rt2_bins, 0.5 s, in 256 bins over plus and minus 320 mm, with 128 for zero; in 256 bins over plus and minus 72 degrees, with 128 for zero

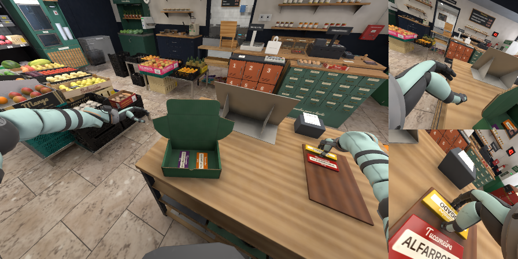R 504 -690 882, 0 0 -100, 80 -60 0, 43, tips 13 13 105, 18 68 105, 3 70 105. L 649 202 1034, -9 -90 -42, -99 10 0, 48, tips 13 -9 105, 18 -70 105, 4 -69 105. Base. Camera 126 -7 1417, 74 -5 -67, -6 -100 0

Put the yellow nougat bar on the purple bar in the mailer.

0 128 128 128 128 128 128 127 128 129 128 128 127 128 128 126 128 128 128 128 128 128 128 103 128 128 128 128 128 128 128 128 128 128 128 128
